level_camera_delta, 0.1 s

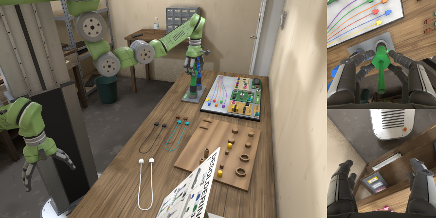R -414 586 555, 0 100 0, 78 0 63, 126, tips 18 -74 147, 18 74 147, -18 74 147, -18 -74 147. L 154 459 1157, 0 100 0, -69 0 -73, 31, tips 19 23 147, 18 -24 147, -18 -24 147, -18 23 147. Base. Camera 1427, -1 51 86, 100 3 0

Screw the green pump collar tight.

R500500500 L500500500500500500488t500495499i500507498m500507498r500493498 B500500500
